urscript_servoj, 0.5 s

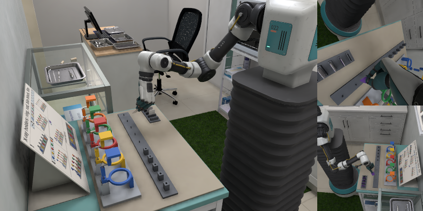R joints 9 32 110 43 -97 -92, 436 -379 102, 39 -43 -81, -5 87 -49, 0, tips 15 42 124, 16 54 125, 7 45 63, -11 43 56, -22 42 51. Torso joints 448. Base. Camera 916 563 686, -46 -75 -48, -85 53 -1
servoj([0.1493, 0.5670, 1.9153, 0.7439, -1.6887, -1.6046])
rq_move(255)
set_thumb([0.015, 0.042, 0.124])
set_index([0.016, 0.054, 0.125])
set_middle([0.007, 0.045, 0.063])
set_ring([-0.011, 0.043, 0.056])
set_little([-0.022, 0.042, 0.051])
set_torso([0.448])
set_base([0.000, 0.000, 0.0000])

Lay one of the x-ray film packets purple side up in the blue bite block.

servoj([0.1802, 0.3292, 1.8872, 0.2698, -1.6491, -2.0020])
set_thumb([0.016, 0.054, 0.120])
set_index([0.018, 0.041, 0.121])
set_little([-0.021, 0.041, 0.052])
set_base([0.000, 0.000, -0.0002])
